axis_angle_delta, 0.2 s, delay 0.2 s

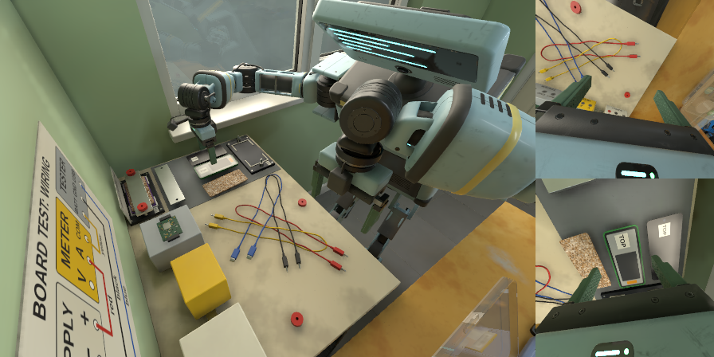R 484 -439 84, -1 0 -100, -15 -99 0, 89. L 469 74 233, 0 0 -100, 0 100 0, 110. Base. Camera 781 206 606, -48 -54 -69, -74 67 0

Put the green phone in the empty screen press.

right position: -2.1 0.2 -4.3; rotation: 0.60 -0.31 -0.74 0.7; gripper: 8.4
left position: 0.0 0.0 0.0
base: 0.0 0.0 0.0
